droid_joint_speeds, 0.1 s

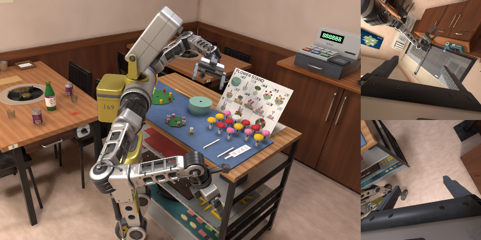R joints -36 72 54 105 91 -87 153, 363 -486 219, 37 21 -91, 49 -87 0, 110. L joints 120 43 -98 113 -7 34 -45, 342 -52 472, -14 -96 -25, 96 -8 -25, 110. Torso joints 482. Base. Camera 221 -1285 1000, 1 86 -51, 100 3 7

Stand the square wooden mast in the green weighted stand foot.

[0.00, 0.00, -0.02, -0.01, 0.00, 0.02, -0.01, 0.00, 0.07, 0.13, -0.18, 0.10, 0.85, -1.05, 1.17, 0.00, 0.005, 0.000, 0.000, 0.00]
